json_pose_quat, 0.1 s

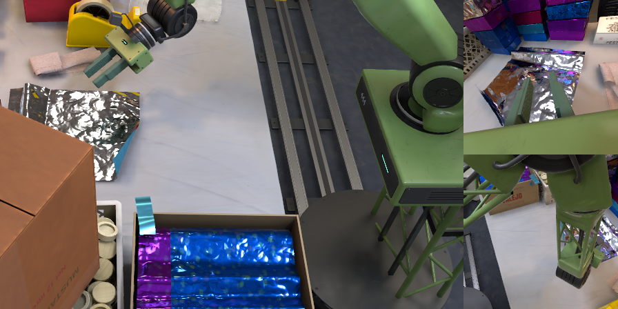R 820 -99 838, 75 49 -44, 54 -84 -2, 30. Base. Camera 731 987 1821, -16 -65 -74, -99 10 13
{"arm": {"position": [0.820, -0.099, 0.838], "rotation": [0.154, -0.816, -0.233, -0.506], "gripper": 0.030}, "base": [0.000, 0.000, 0.000]}

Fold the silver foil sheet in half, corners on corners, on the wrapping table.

{"arm": {"position": [0.801, -0.076, 0.829], "rotation": [0.191, -0.801, -0.302, -0.479]}}
